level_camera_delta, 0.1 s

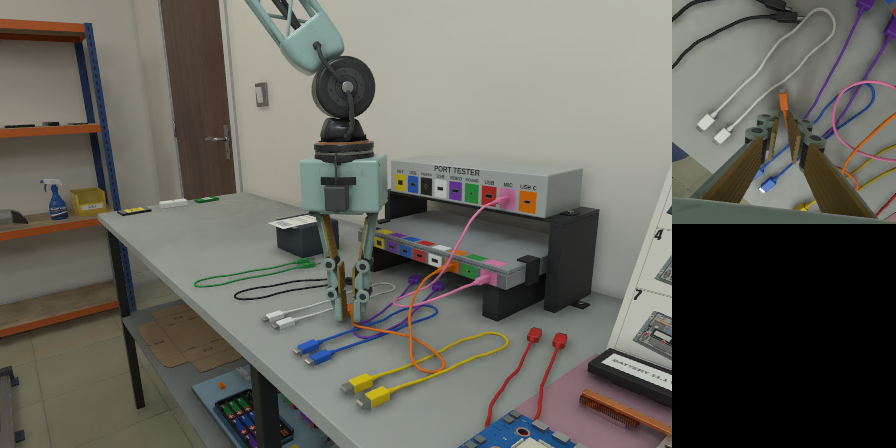R 10 314 697, 0 100 0, 96 0 -26, 16. Camera 343, -1 25 97, 100 4 0

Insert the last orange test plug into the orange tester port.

R503488507500496500505
